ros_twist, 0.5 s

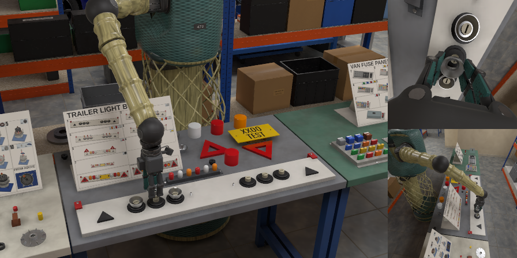R 871 -441 82, 0 0 -100, 100 2 0, 44. Base. Camera 2150 -791 1058, -81 32 -49, 36 93 1

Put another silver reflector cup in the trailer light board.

twist: {linear: {x: 0.007, y: 0.015, z: -0.012}, angular: {x: 0.00, y: 0.01, z: -0.06}}
gripper: {position: 0.035}
cmd_vel: {linear: {x: 0.000, y: 0.000}, angular: {z: 0.002}}
